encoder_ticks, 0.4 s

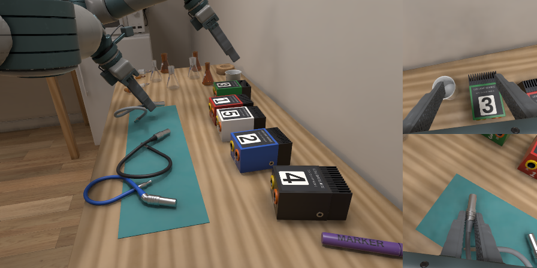R joints 84 -19 -97 76 -124 75 77, 586 321 45, 45 21 -87, 40 -91 -1, 17. L joints 76 43 -59 69 62 -72 -162, 863 413 151, 56 -4 -83, -6 -100 1, 92. Torso joints 644. Camera 609 -478 353, 14 87 -47, 98 -18 -5
2998,1837,946,2916,632,2901,2929,17,2908,2535,1372,2836,2753,1224,207,92,644

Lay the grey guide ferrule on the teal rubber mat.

2975,1829,925,2889,618,2882,2915,35,2908,2535,1372,2837,2752,1224,208,92,644
